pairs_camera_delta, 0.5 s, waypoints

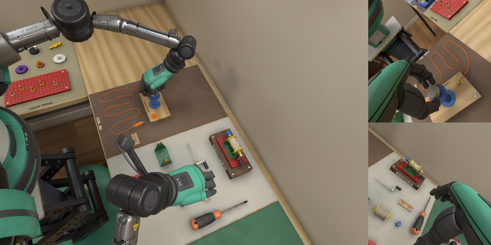R -3 155 554, -6 49 87, 89 -36 27, 96, tips 15 -12 123, 21 106 124, 4 106 125, -13 107 122, -28 104 102. L -107 -117 846, -7 50 87, 95 -22 21, 29, tips 17 -27 124, 25 -70 125, 6 -71 125, -10 -43 56, -22 -42 51. Base. Camera 785, 6 -49 -87

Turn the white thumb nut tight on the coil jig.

R: position x=+0 y=+0 z=+0 | L: position x=-2 y=+0 z=+2 rotation rx=+4.3 ry=-28.1 rz=-49.6 grip=+2 thumb thumb_x=-1 thumb_y=+3 thumb_z=+0 index index_x=-1 index_y=+0 index_z=+1 middle middle_x=+0 middle_y=+0 middle_z=+1 ring ring_x=+0 ring_y=+2 ring_z=+7 little little_x=+1 little_y=+3 little_z=+7 | base forward=+0 left=+0 turn_left=+0.0
